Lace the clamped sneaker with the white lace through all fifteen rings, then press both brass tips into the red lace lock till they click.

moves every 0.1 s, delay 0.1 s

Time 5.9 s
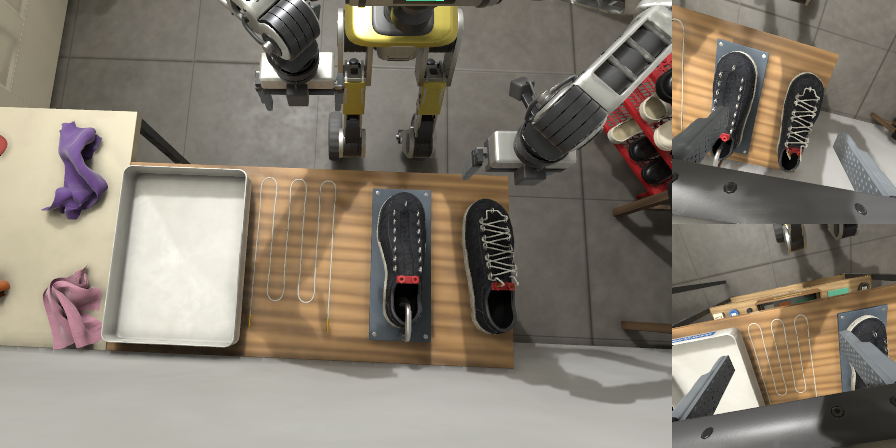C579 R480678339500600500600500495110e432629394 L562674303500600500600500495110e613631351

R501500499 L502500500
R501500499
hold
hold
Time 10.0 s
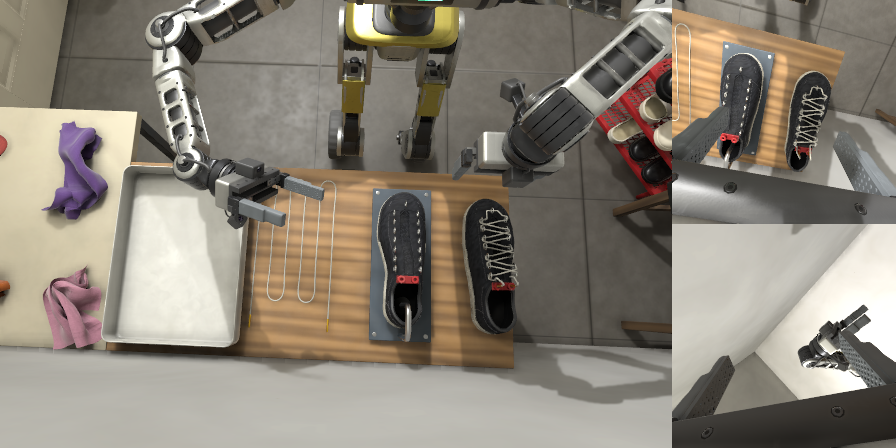C579 R490668288593481469532582548110e421688371 L560674302500600500600500493110e612631351

R548550501489482535500
R537549501490482536500
R524546500491483536500
R513542498491485536500
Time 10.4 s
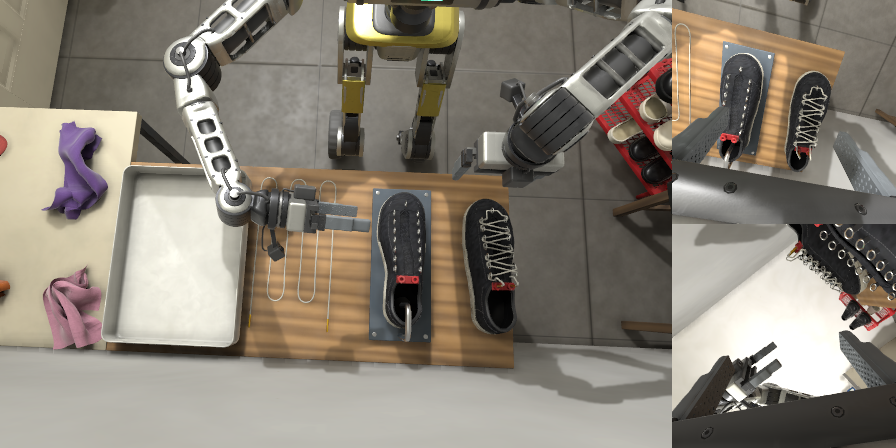C579 R509690287595531497472589535110e435679355 L560674302500600500600500493110e613631351

R502535496492487535500
R493527494493489534500
R486520492493492533500
R482512491494494531500
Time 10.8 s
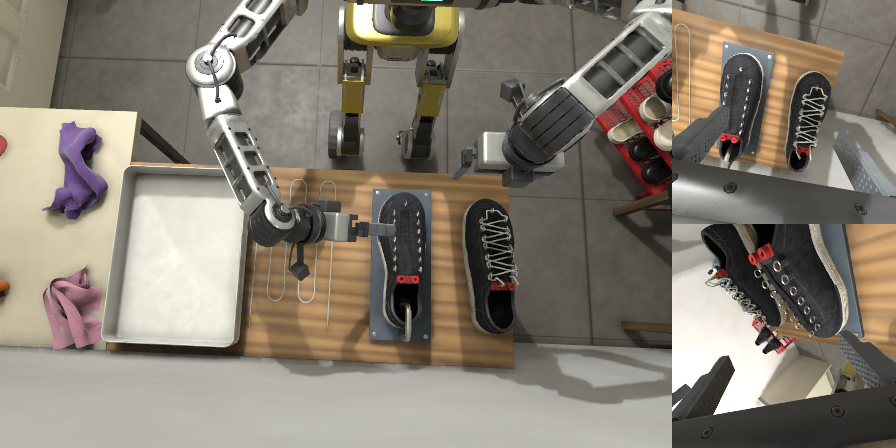C579 R509704285566575507425564517110e447668347 L560674302500600500600500493110e613631351

R479504491495495529500
R478498491495496526500
R479494491495498523500
R481491492496499520500
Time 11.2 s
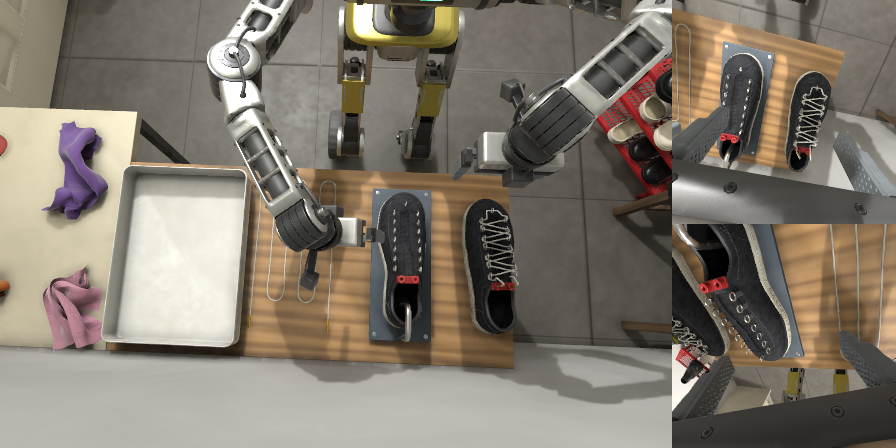C579 R499705281528596505404527508110e457659345 L560674302500600500600500493110e613631351

R484490494497500517500
R487490495497500513500
R490492496498500510500
R494494498499500506500
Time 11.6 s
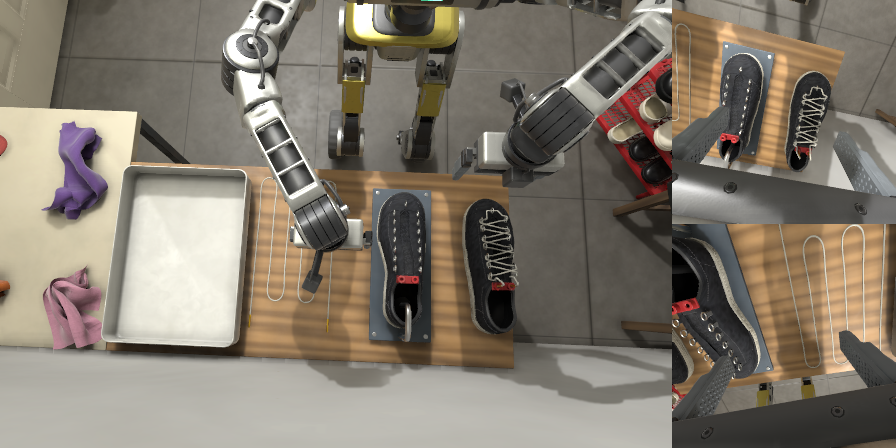C579 R493701279504600501400504507110e463655344 L560674302500600500600500493110e613631351

R498497499499500503500
hold
hold
R500522497500500500460 L506506496501479505460
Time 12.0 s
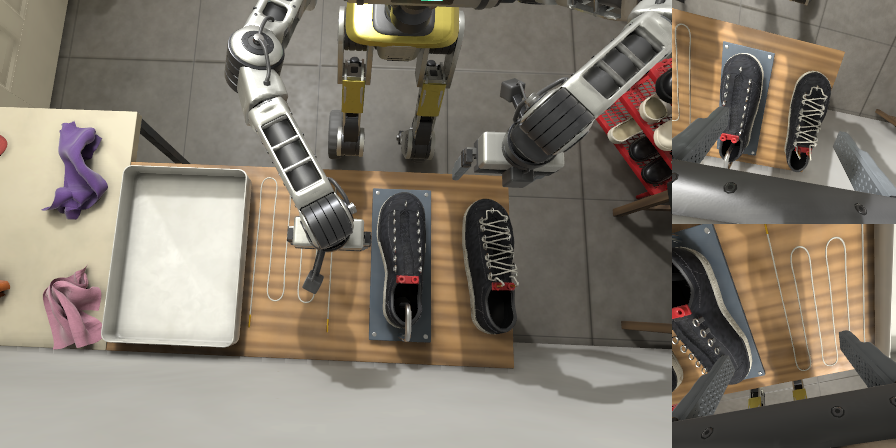C579 R491700279500600500400500507110e464654344 L560674302500600500600500493110e613631351

R500544494500500500460 L512512493502458509460
R500554493501500500460 L515515491503451511460e521503507
R500554493500500499460 L514514491503451511460e521501510
R500550496500500499460 L514513492503451511460e521502511
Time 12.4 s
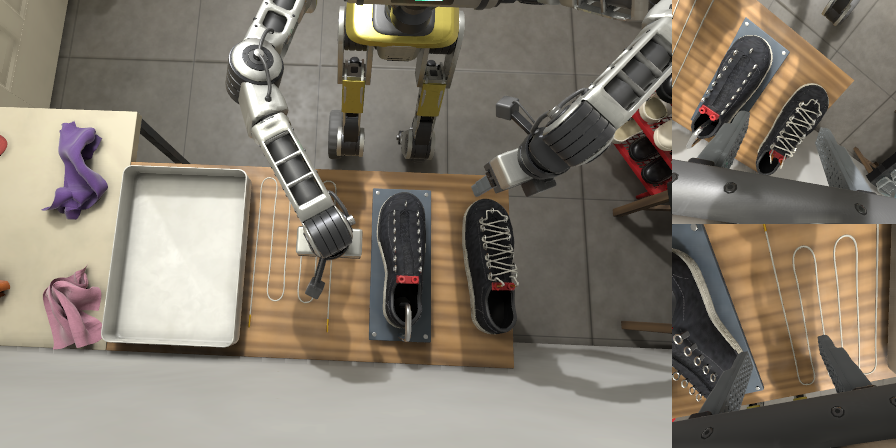C579 R491718276500600501400500507044e462664342 L565679299487599499586512550067e622633354

R500544498500500500485 L514514491503450511468e525508509
R501538499 L514514491503450511500e527513507
R501532500 L514514491504451511500e525512507
R500518500 L514514492509453513500e521515504
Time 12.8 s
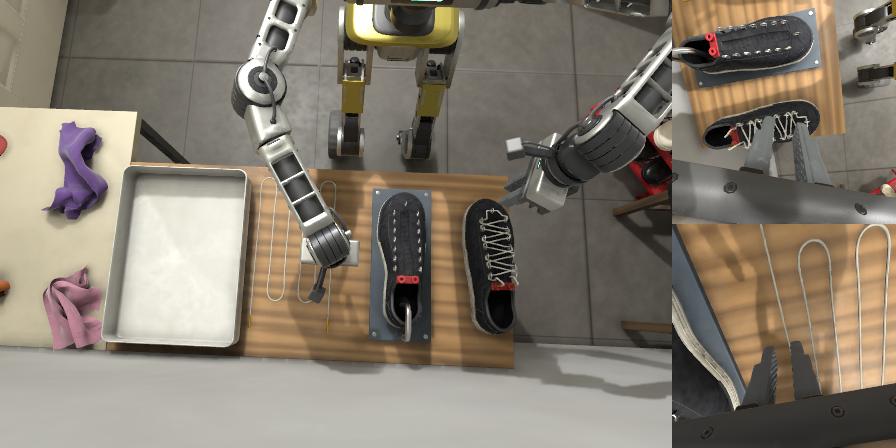C579 R491737275500600501400500507016e463673340 L571685295474596489525517595020e633637357

R500505500 L514514492514454516500e519518502
R500500500 L514514491516455518500e520520502
L514513491516455518500e520519504
L513513491516455517500e519519506
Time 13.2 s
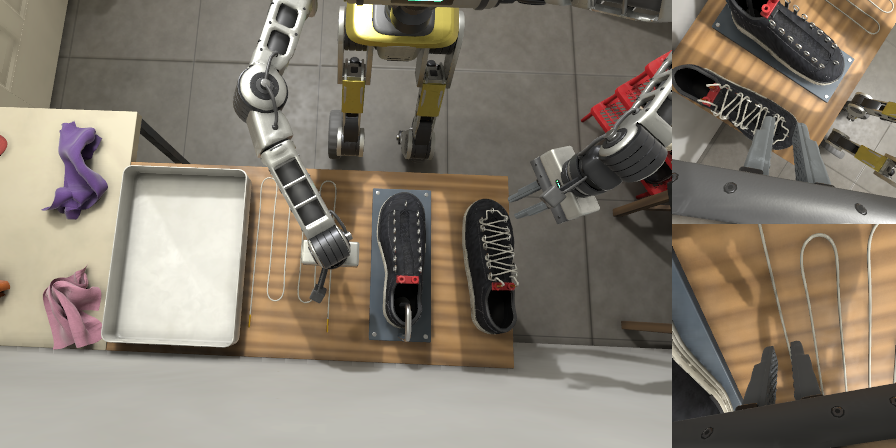C579 R491740275500600500400500507016e462673340 L578691291460591486455494589020e642645358

L514514491516455517500e519518509
L514514492516456518500e519518510
L513513492515459516500e516516510
L508508495509475510500
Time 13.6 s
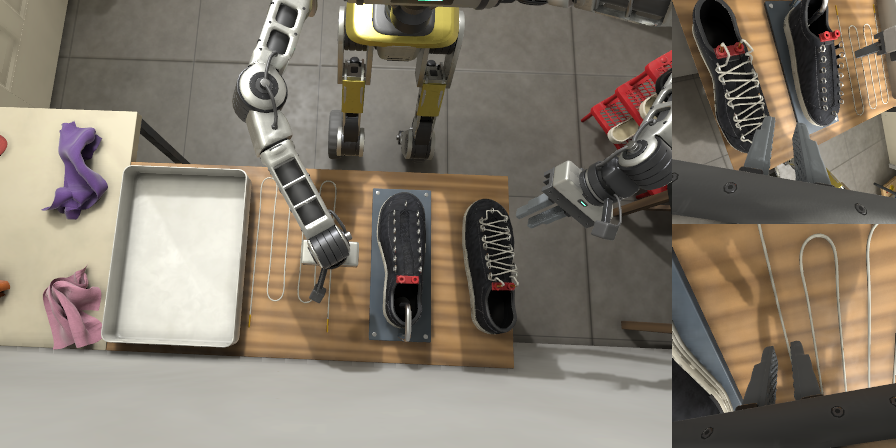C579 R491740275500600500400500507016e462673340 L584697287449583477417459537020e649653362

hold
L500500500500499500500
hold
hold
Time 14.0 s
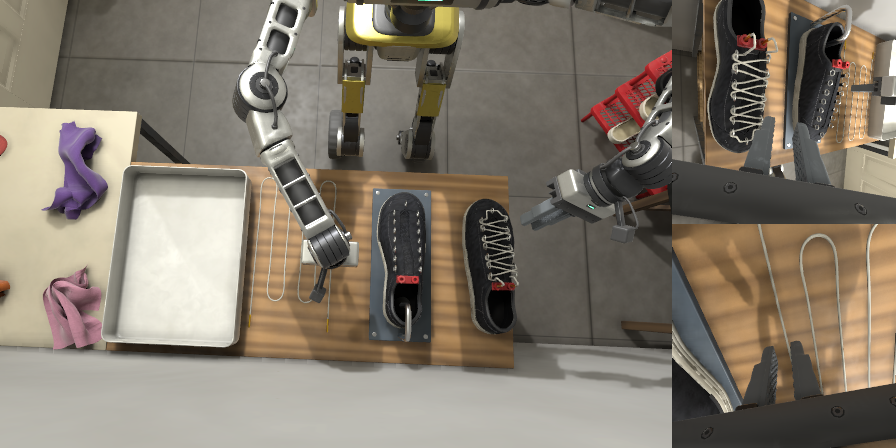C579 R491740275500600500400500507016e462673340 L585699286448581474415453523020e650654362

R500512498
R499524496
R499526496
R499521496
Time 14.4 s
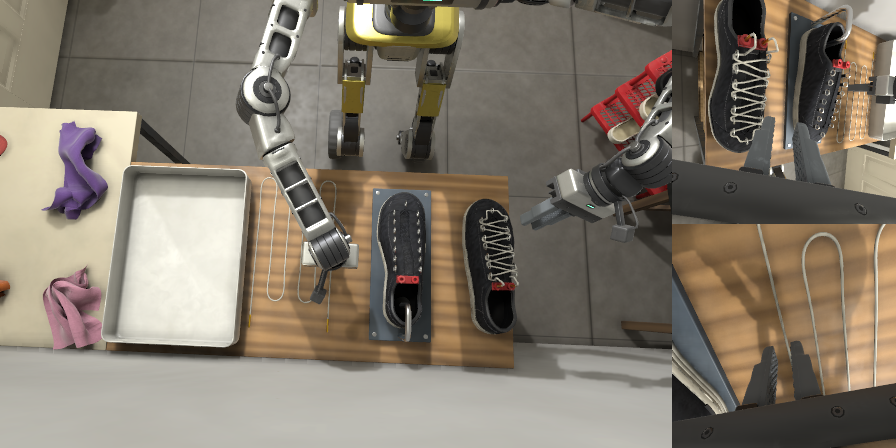C579 R491746274500600501400500507016e464678339 L585699286448581474415453523020e650654362

R500517498
R500513500
R499508500
hold
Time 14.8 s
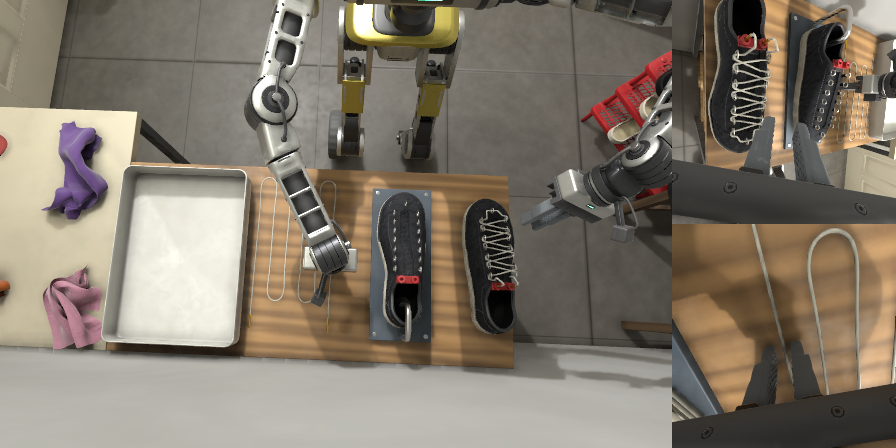C579 R491753274500600500400500507016e466681339 L585699286448581474415453523020e650654362

hold
R499503500500500500484
hold
hold
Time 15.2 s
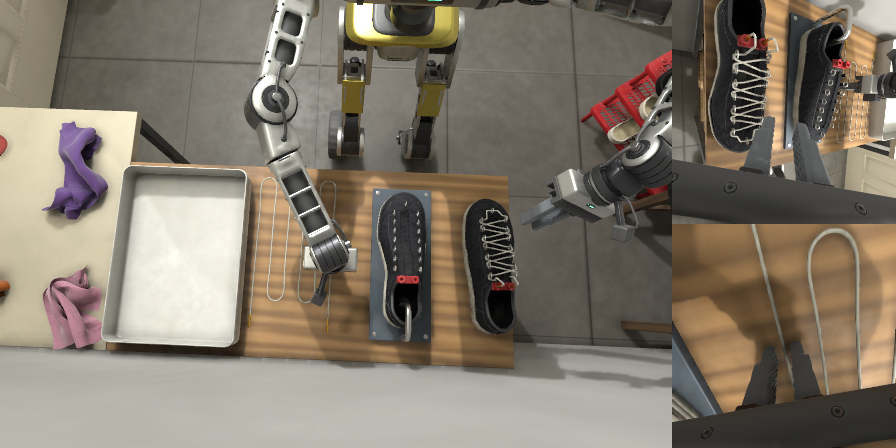C579 R491753274500600500400500507001e466681339 L585699286448581474415453523020e650654362

hold
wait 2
R504491510
R508480522
R508480531e473472510
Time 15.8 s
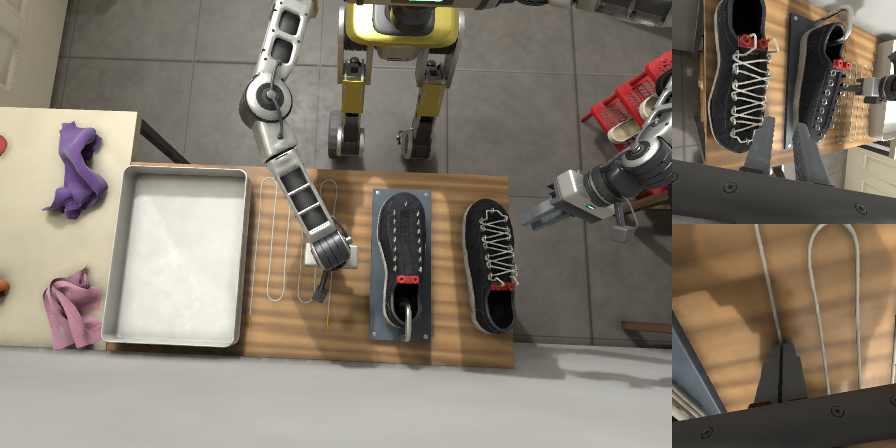C579 R493749278500600500400500507001e461677341 L585699286448581474415453523020e650654362

R507490538
R506496541 L500500500
R506498541
R505500539
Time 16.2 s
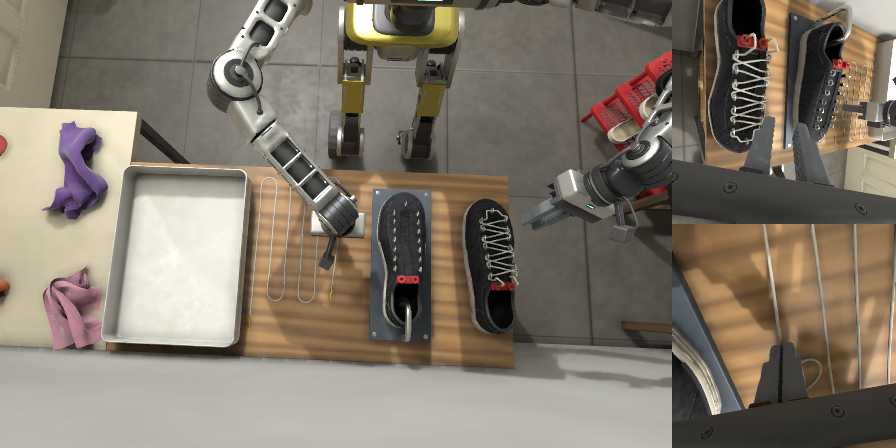C579 R496746295500600500400500507001e450668346 L585699286448581474415453523020e650654362

R505503535
R503507529
R502511524
R501512521
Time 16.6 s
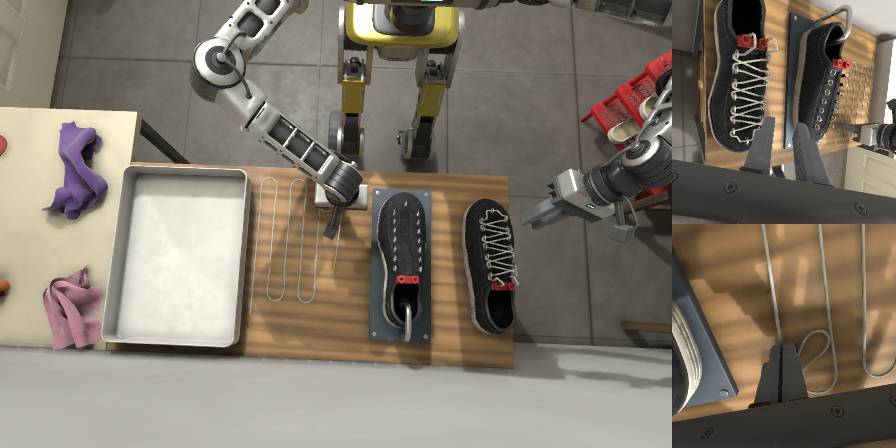C579 R498749309500600500400500507001e444667349 L585699286448581474415453523020e650654362

R501511519501500500515
R501507511
R500503503
hold
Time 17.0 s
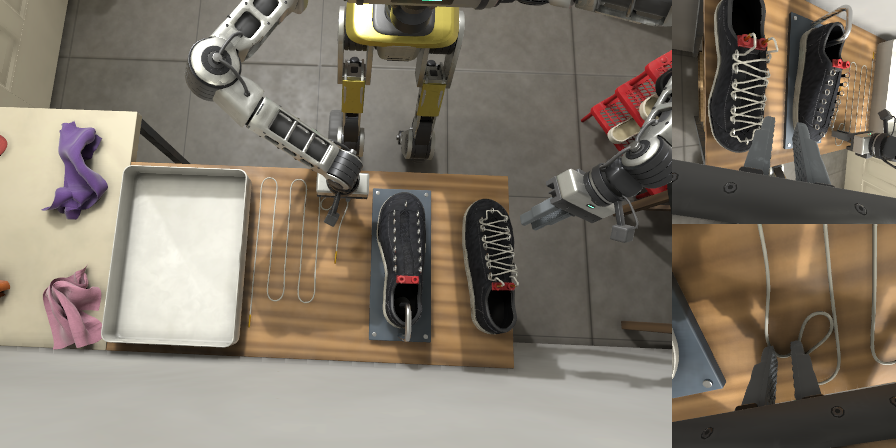C579 R498752314500600500400500507016e443668350 L585699286448581474415453523020e650654363

R500498499
R499487490500501500500
R498477479500502500500
R496482469500503500500
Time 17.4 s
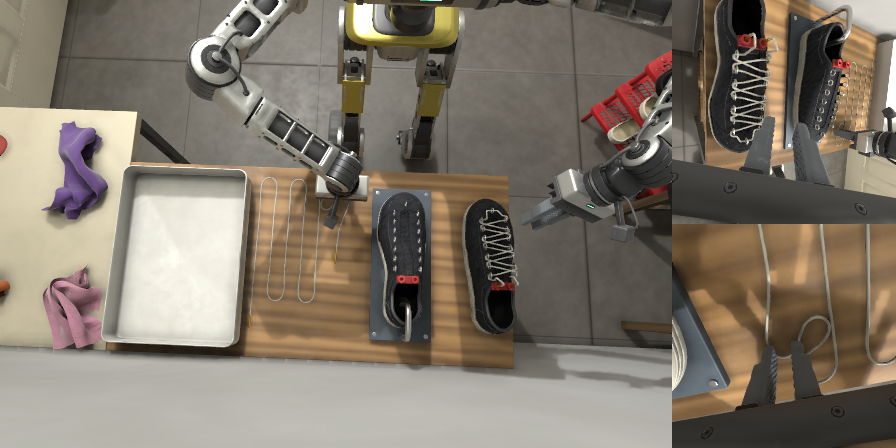C579 R498747309500600501400500509016e444666350 L585699286448581474415453523020e650654363

R495491461499505500500
R495496457500505500500
R495496457500505500500
R495497461500505500500
